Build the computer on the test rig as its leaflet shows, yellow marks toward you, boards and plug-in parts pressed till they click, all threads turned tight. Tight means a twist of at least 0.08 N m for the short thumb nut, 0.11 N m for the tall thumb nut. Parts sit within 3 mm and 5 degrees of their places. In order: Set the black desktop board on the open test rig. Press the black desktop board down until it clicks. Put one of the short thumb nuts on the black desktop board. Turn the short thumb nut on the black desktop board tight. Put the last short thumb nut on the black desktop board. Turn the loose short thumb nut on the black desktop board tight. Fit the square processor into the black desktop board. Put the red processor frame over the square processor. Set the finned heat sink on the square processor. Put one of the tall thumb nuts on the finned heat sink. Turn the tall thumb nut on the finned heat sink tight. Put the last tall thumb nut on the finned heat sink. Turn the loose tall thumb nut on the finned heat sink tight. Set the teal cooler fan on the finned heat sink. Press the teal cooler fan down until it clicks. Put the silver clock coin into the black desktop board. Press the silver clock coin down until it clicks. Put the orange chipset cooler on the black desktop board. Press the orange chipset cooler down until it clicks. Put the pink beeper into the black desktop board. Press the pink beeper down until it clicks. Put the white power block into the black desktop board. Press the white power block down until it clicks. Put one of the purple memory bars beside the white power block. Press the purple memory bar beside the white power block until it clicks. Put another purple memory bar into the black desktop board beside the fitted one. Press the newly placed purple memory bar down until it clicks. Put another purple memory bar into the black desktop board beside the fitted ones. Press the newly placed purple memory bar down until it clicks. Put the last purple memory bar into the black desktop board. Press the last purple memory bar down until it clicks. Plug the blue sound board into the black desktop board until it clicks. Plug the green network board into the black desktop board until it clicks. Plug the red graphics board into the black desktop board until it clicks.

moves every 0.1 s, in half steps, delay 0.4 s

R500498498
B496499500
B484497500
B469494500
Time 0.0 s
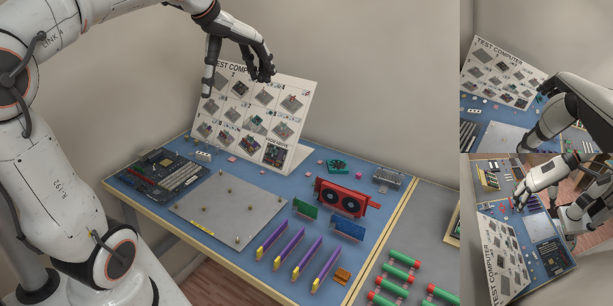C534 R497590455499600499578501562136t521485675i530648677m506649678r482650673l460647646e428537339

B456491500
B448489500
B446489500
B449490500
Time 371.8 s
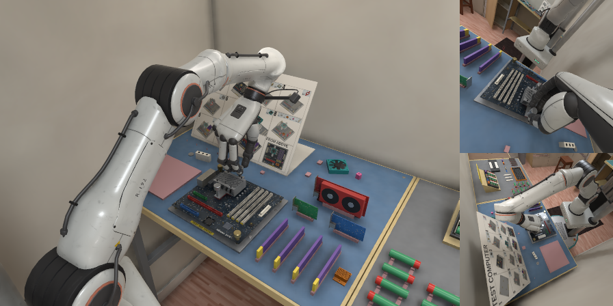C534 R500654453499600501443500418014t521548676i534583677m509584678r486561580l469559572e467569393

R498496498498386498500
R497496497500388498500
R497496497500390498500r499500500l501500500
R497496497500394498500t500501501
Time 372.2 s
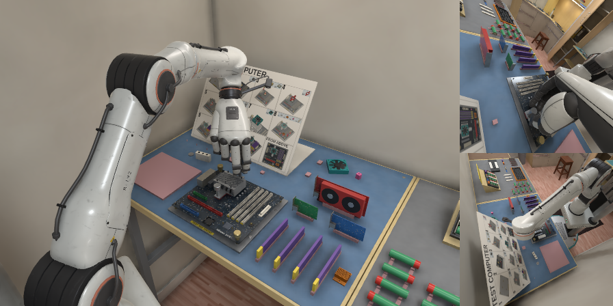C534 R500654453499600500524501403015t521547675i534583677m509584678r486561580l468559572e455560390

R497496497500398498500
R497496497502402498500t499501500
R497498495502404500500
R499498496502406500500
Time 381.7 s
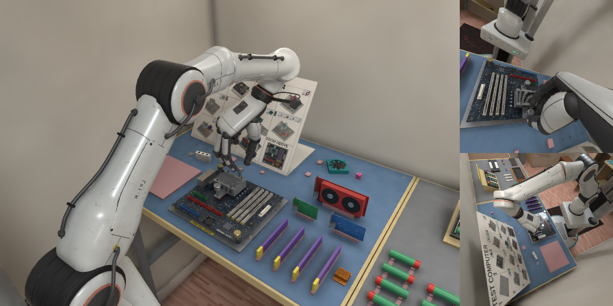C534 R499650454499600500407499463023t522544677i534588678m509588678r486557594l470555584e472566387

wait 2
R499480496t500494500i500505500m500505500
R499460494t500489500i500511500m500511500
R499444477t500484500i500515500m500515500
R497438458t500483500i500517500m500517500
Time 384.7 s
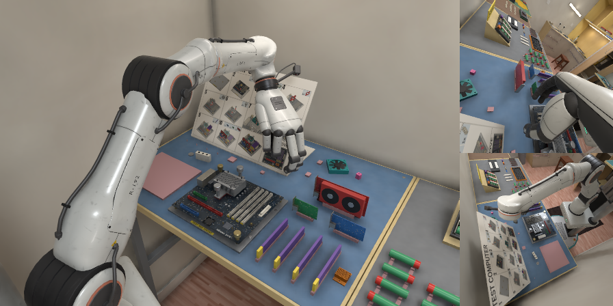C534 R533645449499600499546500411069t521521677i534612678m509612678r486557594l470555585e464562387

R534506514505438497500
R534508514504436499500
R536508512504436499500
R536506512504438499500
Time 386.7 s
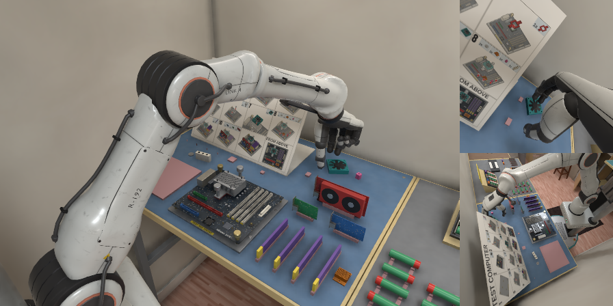C534 R567655465500600498558501582069t521521677i534612678m509612678r486557594l470556585e479558371

R532504513503472503500
R523502509504482501500
R511500505502490500500
hold
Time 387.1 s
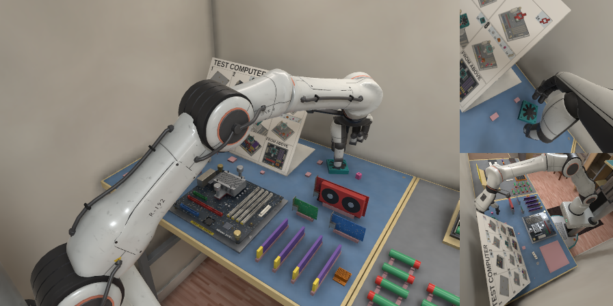C534 R577657469500600498524502597069t521521677i534612678m509612678r486557594l470556585e492574376

hold
R500498498
hold
hold
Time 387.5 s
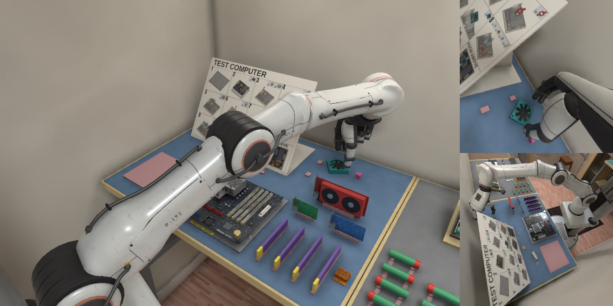C534 R582658472499600499508501600069t521521677i534612678m509612678r486557594l470556585e501589379

hold
hold
hold
hold
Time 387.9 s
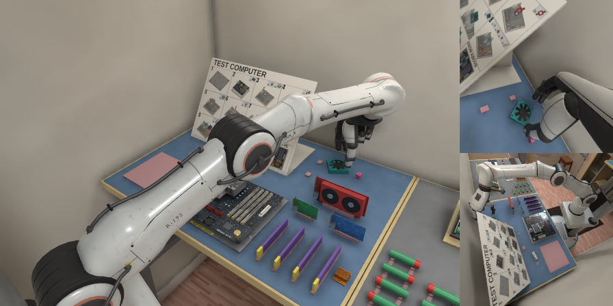C534 R582658472499600499508501600069t521521677i534612678m509612678r486557594l470556585e501590379

hold
R484508499
R472518498502500500500
R474526498
R484530497
R492530498
R496522499
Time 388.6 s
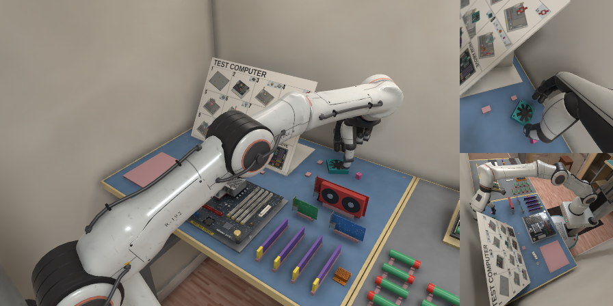C534 R579661472499600500508500600069t521521677i534612678m509612678r486557594l470556585e499585378

R500510498
hold
R498498498
hold
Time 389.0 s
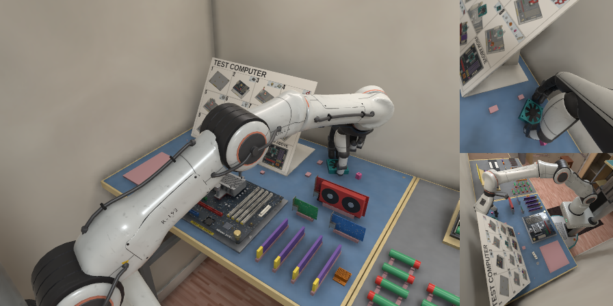C534 R577667472499600500508500600069t521521677i534612678m509612678r486557594l470556585e498584378

Rt500506500i500497500m500498500
Rt500508500i500495500m500495500
Ri500495500
Rt500505500i500495500m500495500
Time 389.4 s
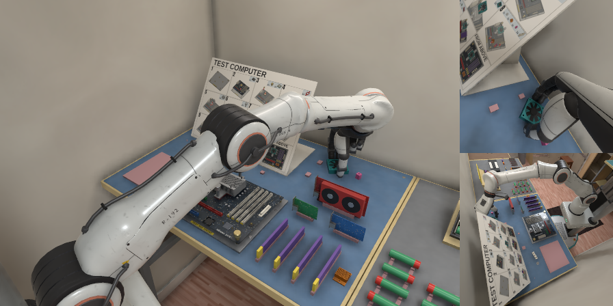C534 R577667472499600500508500600069t521521677i534612678m509612678r486557594l470556585e498584378

Rt500499500i500499500m500495500
Rt500502499i500498500m500499500
Rt501509498i500496499m500498499r500501497l501500498
Rt501516498i499493499m499496499r500500496l501501496
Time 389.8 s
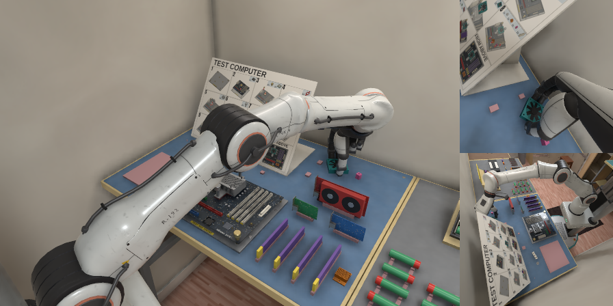C534 R577667472499600500508500600058t521528677i534607678m509606678r486557594l470556585e498584378

Rt501515498m499494499r500500496
Rt501515498i499492499m500493499r500500496l501501496
Ri499491498r500500496l501501497
Rm500493498r500501496l500501497
Ri499491499r500501496l500500497
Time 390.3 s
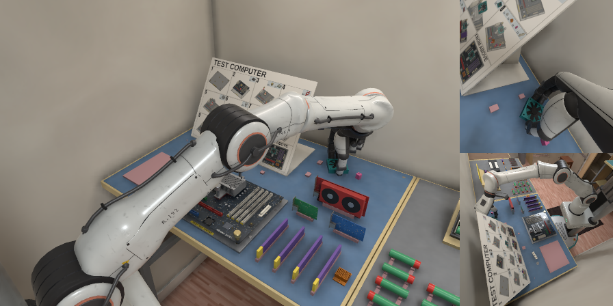C534 R577667472499600500508500600055t521530677i534606678m509607678r486557590l470556581e498584378

Rt501515497r499501496l500501497
hold
R498494498r499501497l500501497
R498480498
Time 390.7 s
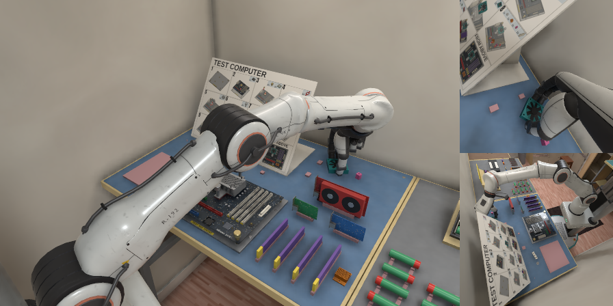C534 R577667472499600500508500600055t521529677i533606678m509606678r486558585l470557577e498584378

R498462498r500502498l500501498
R498440498
R495422497
R485404495r500502499
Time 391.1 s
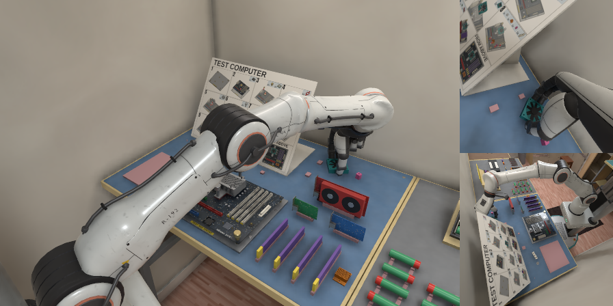C534 R577666472499600500508500600055t521529677i533606678m509606678r486559581l469559573e498584378

R472400488
R455406482
R438420476
R420444470
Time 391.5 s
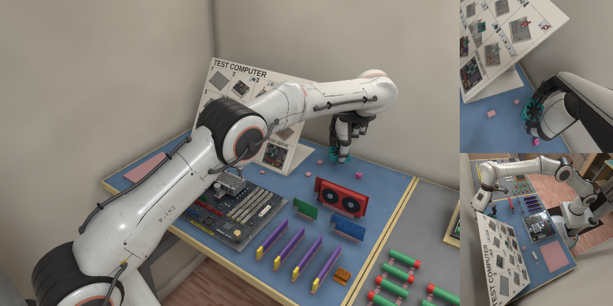C534 R576650471499600500508500600055t521529677i533605678m509606678r486560580l469559573e496579376

R409468466
R402488462498494502500
R402494462498486502500
R401500464498476502500
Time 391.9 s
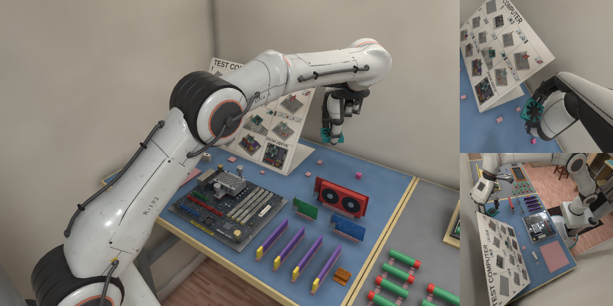C534 R564633466500600501508499600055t521529677i533606678m509606678r486561579l469560572e484562370

R401500464500468502500
R409498468500464502500
R414498471497462503500
R420500474497462503500
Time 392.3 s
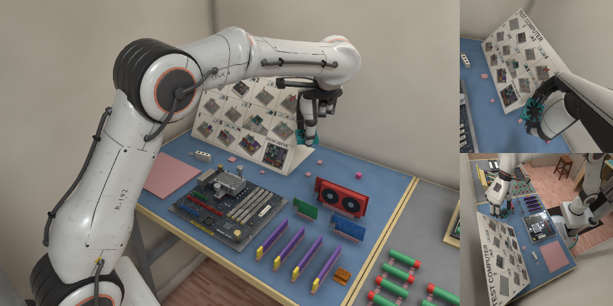C534 R542632458500600500498500600055t521529677i533605678m509606678r486561579l469560572e469548360

R423500477497462503500
R425498477497464503500
R423500477497462503500
R421500479500462502500
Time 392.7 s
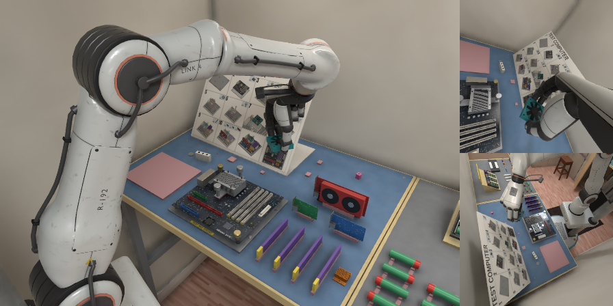C534 R523632452501600500471500596055t521529677i533605678m509606678r486561579l469560572e461543355

R423502479500464502500
R425518479497462503500
R430542483497462503500
R453562490498470502500
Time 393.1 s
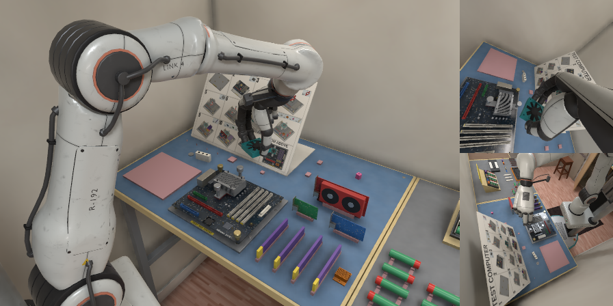C534 R507632447501600500446500584055t521529677i533605678m509606678r486561579l469560572e456541353

R475572492500476502500
R493560496499484504500
R498542498500492502500
R500520498
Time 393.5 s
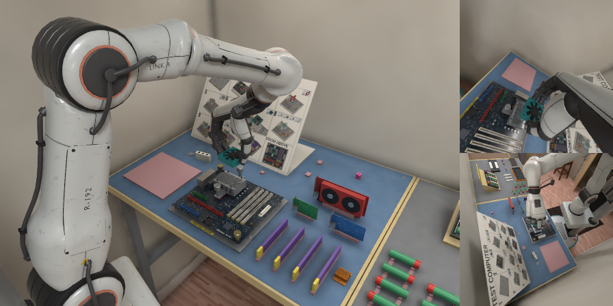C534 R493640443501600500426501567055t521529677i533605678m509606678r486561579l469560572e454541353

R498506498
hold
hold
hold
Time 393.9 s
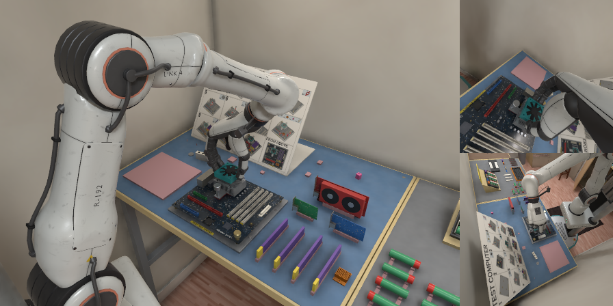C534 R492650443500600499421501561055t521529677i533605678m509606678r486561579l469559572e458543358

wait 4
R501504496502498502500
R503512497
R503516497502500502500
R501512496t500515497
hold
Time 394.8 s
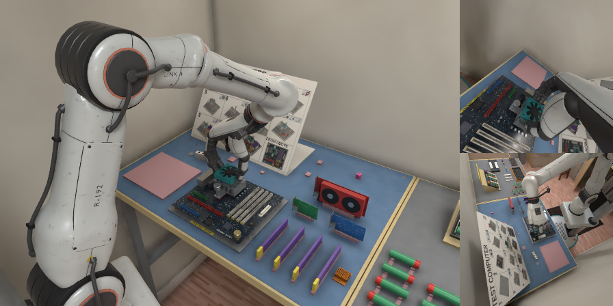C534 R492651443499600500421500561055t521529677i533605678m509606678r486561579l469560572e458543358

R498500498
hold
hold
Rt500508499i500496499m500497499
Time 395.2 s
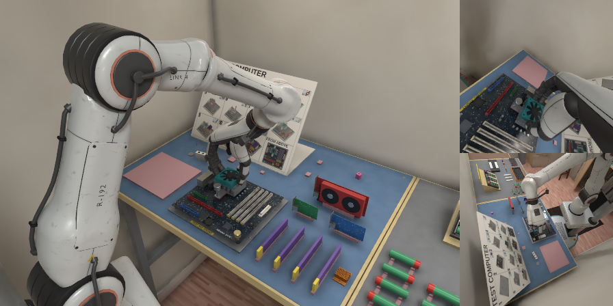C534 R492653442498600500421498561055t521529676i533605678m509606678r486561579l469560572e459544359

R500498498t501500500i500501500m500500501
Rt500499500m500501500
Rt500498500i500501500m500501500
Rt500498500i500502500m500502500
Rt500498500i500503500m500503500
Rt500498500
Rt500497500m500501500r500497504l501497504
Rr500496506l500498504
Rr500497509l501498508
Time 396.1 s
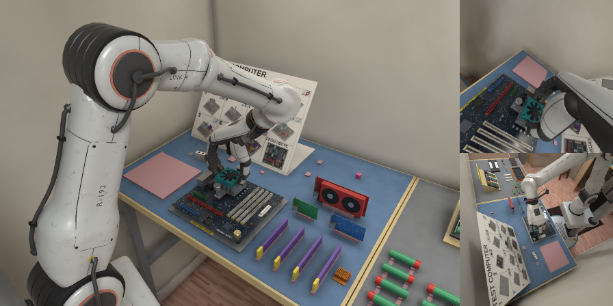C534 R492653442498600500421499561061t521526677i534609678m509609678r486561579l469559572e459544359

R498490498t501499500r500499507l500499505
R498478498r500499505l500500502
R500470498r500500503l500500502
R500472498r500500503l501500502
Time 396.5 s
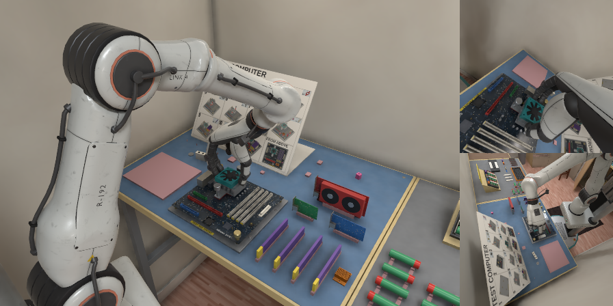C534 R492653442498600500421499561065t520524676i534610678m509610678r486557586l469557578e459544359

R498480498
Rr500500502l501500502
hold
Rl500499502
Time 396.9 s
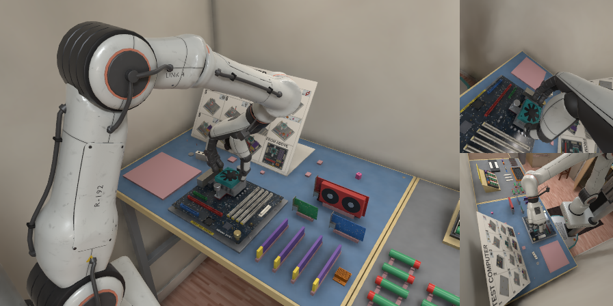C534 R492648442499600501421499561065t521523676i534610678m509610678r486557592l469556582e458543357

hold
Rt500506500i500494500m500494500
R500498500498500500500t500511500i500489500m500489500
Rt500512500i500488500m500488500
R498498500t500510500i500487500m500488500
